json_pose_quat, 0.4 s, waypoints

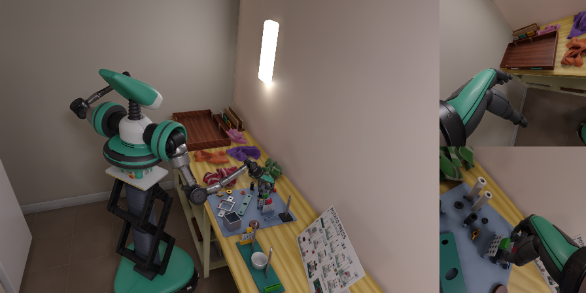R 342 -614 950, -14 -15 -98, 75 -67 0, 27, tips 15 17 124, 15 76 126, 7 44 74, -10 40 66, -21 40 59. L 394 314 1250, 0 0 -100, -100 0 0, 96, tips 15 12 123, 21 -106 124, 4 -106 125, -13 -107 122, -28 -104 102. Base. Camera -960 -1010 2044, 75 41 -52, 50 -87 4
{"right": {"position": [0.342, -0.614, 0.950], "rotation": [0.041, 0.908, 0.407, -0.093], "gripper": 0.027, "thumb": [0.015, 0.017, 0.124], "index": [0.015, 0.076, 0.126], "middle": [0.007, 0.044, 0.074], "ring": [-0.010, 0.040, 0.066], "little": [-0.021, 0.040, 0.059]}, "left": {"position": [0.394, 0.314, 1.250], "rotation": [0.001, 0.707, -0.707, 0.001], "gripper": 0.096, "thumb": [0.015, 0.012, 0.123], "index": [0.021, -0.106, 0.124], "middle": [0.004, -0.106, 0.125], "ring": [-0.013, -0.107, 0.122], "little": [-0.028, -0.104, 0.102]}, "base": [0.000, 0.000, 0.000]}

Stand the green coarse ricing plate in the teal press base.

{"right": {"position": [0.341, -0.614, 0.929], "rotation": [0.042, 0.908, 0.407, -0.094], "index": [0.015, 0.075, 0.125], "middle": [0.007, 0.044, 0.073]}, "left": {"rotation": [0.000, 0.707, -0.707, 0.000]}}
